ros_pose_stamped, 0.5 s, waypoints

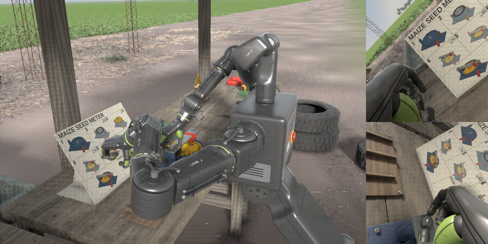R 430 -113 99, 4 5 -100, 63 77 6, 13, tips 17 27 106, 18 67 107, 7 43 74, -10 40 66, -21 39 60. L 454 251 202, 26 2 -96, -96 9 -26, 15, tips 17 -26 106, 17 -69 108, 6 -43 74, -10 -40 66, -22 -39 60. Base. Camera -180 1049 714, 40 -85 -35, -91 -42 -2
right_pose: {position: {x: 0.4304, y: -0.1126, z: 0.0992}, orientation: {x: 0.335, y: 0.942, z: 0.030, w: 0.011}}
right_gripper: {position: 0.0133}
right_thumb: {thumb_x: 0.0169, thumb_y: 0.0267, thumb_z: 0.1062}
right_index: {index_x: 0.0178, index_y: 0.0669, index_z: 0.1073}
right_middle: {middle_x: 0.0066, middle_y: 0.0433, middle_z: 0.0739}
right_ring: {ring_x: -0.0099, ring_y: 0.0399, ring_z: 0.0659}
right_little: {little_x: -0.0211, little_y: 0.0387, little_z: 0.0599}
left_pose: {position: {x: 0.4539, y: 0.2507, z: 0.2015}, orientation: {x: -0.668, y: 0.732, z: -0.084, w: 0.103}}
left_gripper: {position: 0.0153}
left_thumb: {thumb_x: 0.0175, thumb_y: -0.0258, thumb_z: 0.1064}
left_index: {index_x: 0.0171, index_y: -0.0687, index_z: 0.1081}
left_middle: {middle_x: 0.0063, middle_y: -0.0434, middle_z: 0.0742}
left_ring: {ring_x: -0.0100, ring_y: -0.0400, ring_z: 0.0661}
left_little: {little_x: -0.0216, little_y: -0.0386, little_z: 0.0598}
base: {forward: 0.0000, left: 0.0000, turn_left: 0.000}

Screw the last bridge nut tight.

right_pose: {position: {x: 0.4318, y: -0.1096, z: 0.1003}, orientation: {x: 0.039, y: 0.999, z: 0.038, w: 0.003}}
right_gripper: {position: 0.0135}
right_thumb: {thumb_x: 0.0170, thumb_y: 0.0266, thumb_z: 0.1062}
right_index: {index_x: 0.0171, index_y: 0.0676, index_z: 0.1076}
right_middle: {middle_x: 0.0066, middle_y: 0.0433, middle_z: 0.0740}
right_ring: {ring_x: -0.0099, ring_y: 0.0399, ring_z: 0.0658}
right_little: {little_x: -0.0208, little_y: 0.0386, little_z: 0.0600}
left_pose: {position: {x: 0.4535, y: 0.2507, z: 0.2016}, orientation: {x: -0.667, y: 0.733, z: -0.084, w: 0.104}}
left_thumb: {thumb_x: 0.0174, thumb_y: -0.0257, thumb_z: 0.1064}
left_index: {index_x: 0.0171, index_y: -0.0687, index_z: 0.1080}
left_middle: {middle_x: 0.0063, middle_y: -0.0431, middle_z: 0.0740}
left_ring: {ring_x: -0.0101, ring_y: -0.0407, ring_z: 0.0651}
left_little: {little_x: -0.0212, little_y: -0.0390, little_z: 0.0594}
base: {forward: -0.0001, left: 0.0000, turn_left: 0.000}
